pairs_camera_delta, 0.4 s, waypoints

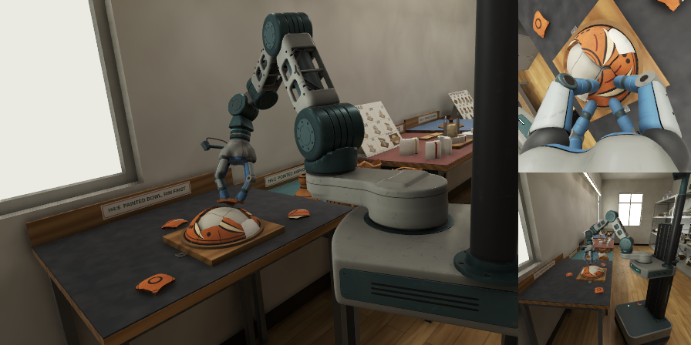R -74 64 995, -11 98 -19, 66 21 72, 30, tips 0 -25 156, 34 0 158, 0 24 156, -34 0 158. Base. Camera 371, -11 -97 -22

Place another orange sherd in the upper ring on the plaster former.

position x=-3 y=+11 z=-4 rotation rx=-0.6 ry=-0.1 rz=+0.9 grip=-15 thumb thumb_x=+0 thumb_y=+11 thumb_z=-5 index index_x=-25 index_y=+0 index_z=-11 middle middle_x=+0 middle_y=-17 middle_z=-8 ring ring_x=+25 ring_y=+0 ring_z=-11 | base forward=+0 left=+0 turn_left=+0.0
